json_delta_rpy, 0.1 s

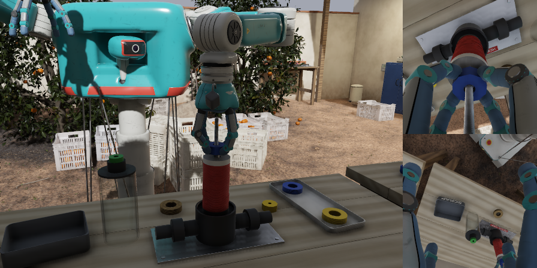R 351 -114 427, -1 0 -100, 0 100 0, 126, tips 0 -73 123, 72 0 123, 0 72 123, -72 0 123. L 548 315 200, -1 0 -100, 65 -76 0, 28, tips 0 20 122, 21 0 122, 0 -21 122, -21 0 122. Base. Camera 1150 318 386, -97 -5 -26, -5 100 0

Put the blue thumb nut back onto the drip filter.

{"left": {"position": {"x": -0.3, "y": 0.0, "z": -1.4}, "rotation": {"roll": -0.2, "pitch": 0.0, "yaw": -5.8}, "grip": 0.11}}
